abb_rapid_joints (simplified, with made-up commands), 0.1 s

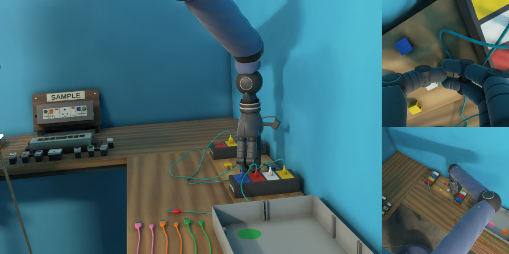R joints 84 21 -116 76 -62 0 -85, 853 -124 35, 0 -1 -100, -63 -77 0, 0, tips 0 -9 160, 15 3 161, -15 5 161. Torso joints 865. Base. Camera 340 -1481 537, 23 94 -24, 97 -25 -6
MoveAbsJ [84.0,21.1,-115.6,75.6,-62.0,0.4,-84.7], v10, fine, tool0;
g_MoveTo 0.0;
Set_thumb [0.0,-8.8,159.6];
Set_index [15.2,3.3,160.6];
Set_middle [-15.2,4.8,160.9];
Set_torso [865.4];
Set_base [0.0,0.0,0.0];

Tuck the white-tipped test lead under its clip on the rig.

MoveAbsJ [83.9,21.2,-115.5,75.6,-62.0,0.3,-84.3], v10, fine, tool0;
g_MoveTo 0.2;
Set_thumb [0.0,-4.4,156.4];
Set_index [15.2,0.2,158.9];
Set_middle [-15.2,0.3,158.4];
